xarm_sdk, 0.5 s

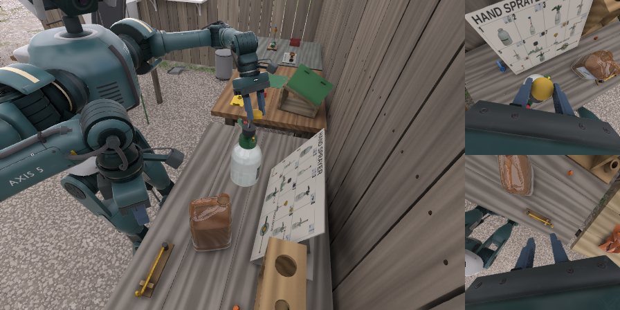R 361 -333 338, -1 0 -100, 64 -77 -1, 31. L 520 99 332, 31 -27 -91, -64 -77 1, 40. Base. Camera 594 -553 746, -16 72 -68, 97 25 3
right.set_servo_cartesian([360.5, -333.1, 338.2, -179.5, 0.3, 39.9])
right.set_gripper_position(239)
left.set_servo_cartesian([519.8, 98.7, 332.2, 179.2, -24.0, -39.4])
left.set_gripper_position(309)
base.move(0.0, 0.0, 0.0)

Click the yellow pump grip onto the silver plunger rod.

right.set_servo_cartesian([360.6, -333.3, 338.2, -179.5, 0.3, 39.9])
left.set_servo_cartesian([524.9, 95.2, 332.9, 179.3, -24.1, -39.3])
left.set_gripper_position(8)
base.move(0.1, 0.1, 0.0)
